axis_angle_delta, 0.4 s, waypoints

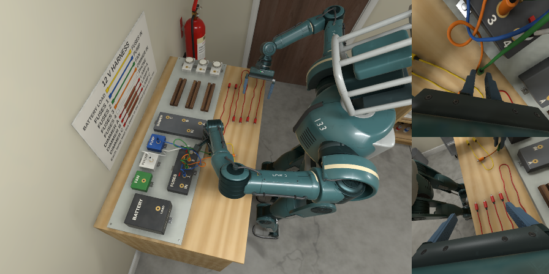R 305 -274 150, 4 62 -79, 100 -9 -2, 110. L 461 30 37, 1 0 -100, 60 -80 0, 22. Base. Camera 386 553 1019, 10 -52 -85, -98 -21 1

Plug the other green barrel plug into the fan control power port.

right position: 0.0 0.0 0.0
left position: 0.0 0.0 -0.7; rotation: -0.53 0.56 -0.64 0.1
base: 0.0 0.0 0.0
